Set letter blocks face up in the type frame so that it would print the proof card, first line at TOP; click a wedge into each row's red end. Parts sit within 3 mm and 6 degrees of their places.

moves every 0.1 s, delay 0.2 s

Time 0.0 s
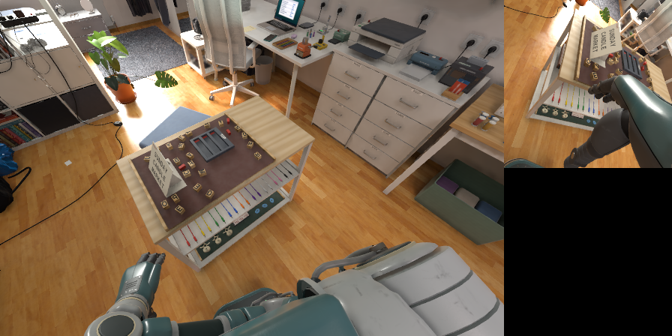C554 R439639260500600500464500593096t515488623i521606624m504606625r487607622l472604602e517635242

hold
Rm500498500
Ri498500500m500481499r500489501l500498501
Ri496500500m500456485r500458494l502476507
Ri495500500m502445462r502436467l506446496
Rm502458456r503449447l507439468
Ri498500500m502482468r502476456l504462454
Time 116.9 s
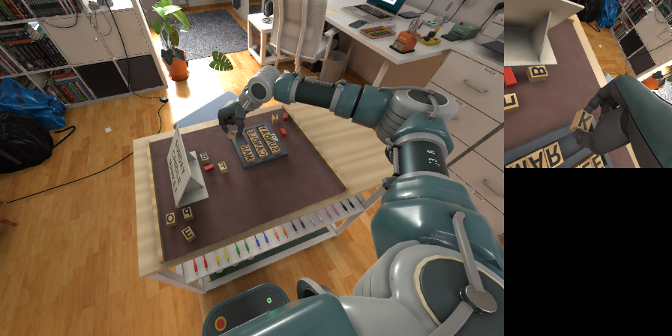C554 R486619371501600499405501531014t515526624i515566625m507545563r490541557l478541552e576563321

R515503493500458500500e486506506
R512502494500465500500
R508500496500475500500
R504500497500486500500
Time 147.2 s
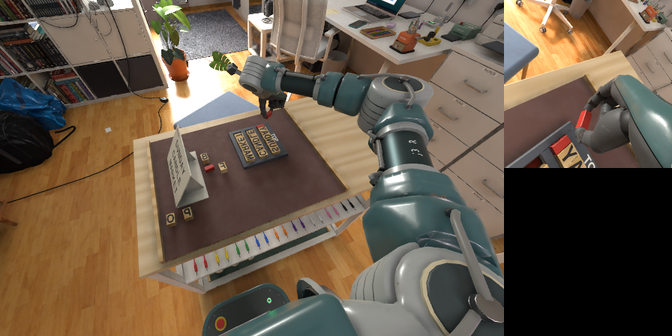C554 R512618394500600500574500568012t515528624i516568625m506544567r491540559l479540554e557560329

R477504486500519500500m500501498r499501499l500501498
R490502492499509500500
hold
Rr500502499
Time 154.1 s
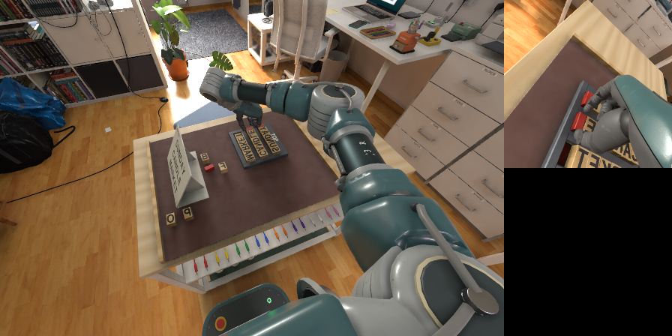C554 R500625386501600499594499535016t515525625i516569626m507543572r490541564l479539558e542565330

R490492485502485501500t501512498i501490498m500501499r500500499l500500499
R482495475503474502500t500502500i500499500m500501501r500500501l500500501
R477494467503464503500t500504499i500497499m499500500r499500500l501500500e528494497
R473495462503459503500t499496501i499502501m500500502r500500501l500500501e529492496
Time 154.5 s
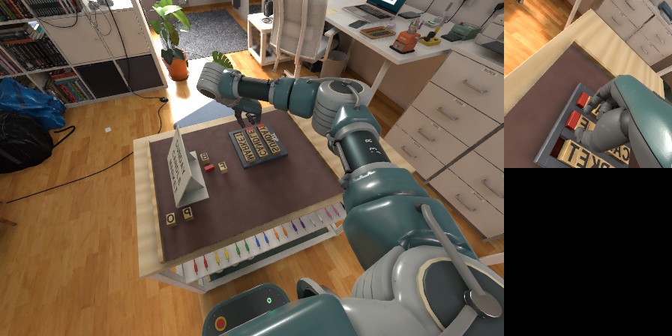C555 R498620383501600501590499544009t516530624i516565625m507543573r490541565l479539559e545563330

R473496462503459504500
R473499462502459505500
R473500463502459505500
R473503463501458505500e524500493
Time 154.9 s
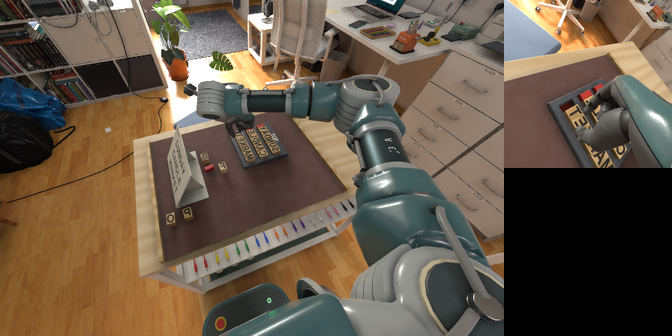C554 R487618370495600504554499584010t515530624i515565625m506543574r490540566l479539559e556560329

R473505463500458505500e521500493
R473506464499459506500e519502493
R474507465499461506500e515504494
R480506474499470504500
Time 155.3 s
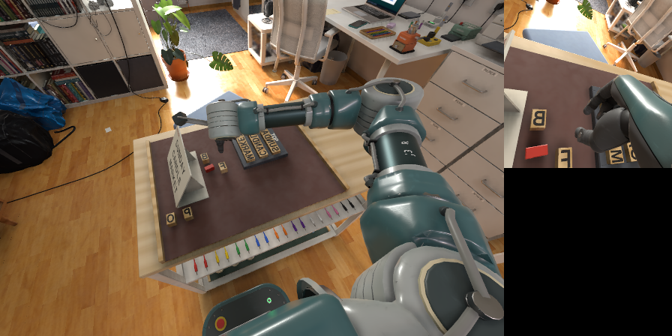C554 R476619355486599500498500600011t515528625i515566626m507544575r490540566l478539559e565560326

R487504483499480503500
R493501492499490502500
hold
hold
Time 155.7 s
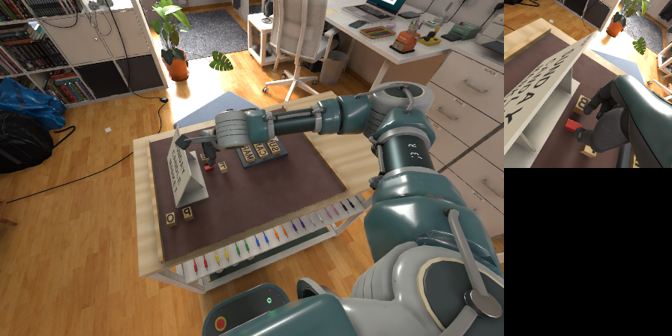C554 R467621344482598491455500590011t515528625i515566626m507544575r490540566l478539559e569561325

R500500500
hold
hold
R499500499
R499501499
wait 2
